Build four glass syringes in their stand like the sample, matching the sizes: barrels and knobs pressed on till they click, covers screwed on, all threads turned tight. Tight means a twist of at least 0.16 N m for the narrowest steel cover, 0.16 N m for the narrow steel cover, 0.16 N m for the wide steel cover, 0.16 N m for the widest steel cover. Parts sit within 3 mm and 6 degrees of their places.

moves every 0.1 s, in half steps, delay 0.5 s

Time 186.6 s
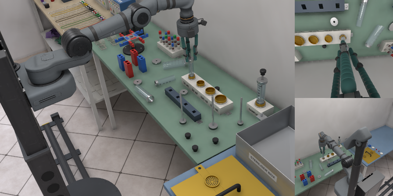C537 R523723621503600500417502556032e470649594

hold
hold
R501508503502502501510
hold
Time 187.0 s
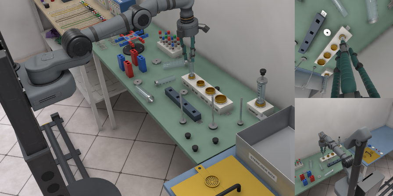C537 R523723621503600501472500596032e470650593

hold
hold
R498498499500494500500
R498496499498454499500
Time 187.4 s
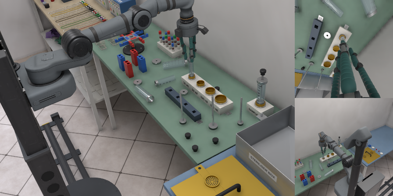C537 R523723621503600501482499598032e470651593

R500494500498412499500
R502496501498392499500
R500500500498388499500
R499500502498388499500
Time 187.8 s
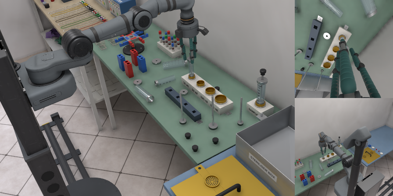C537 R523725622502600501483499598043e470651592

R500500500498388499500
R500500500498388499500
R500500500498388499500
R500500500498388499500
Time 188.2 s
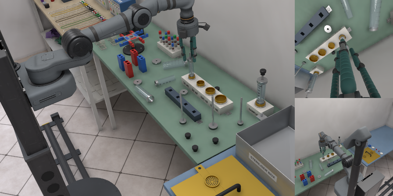C537 R523724621502600501434501575043e470649593

R500500500498388499500
R500500500498390499500
R500500500498390499500
R500500500498388499500
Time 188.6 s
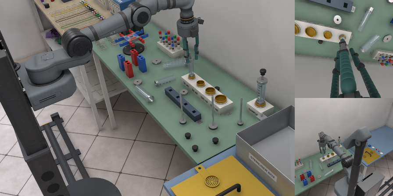C537 R523724622502600501400502501043e470647593

R500500500498388499500
R500500500498388499500
R500500500498388499500
R500500500498390499500
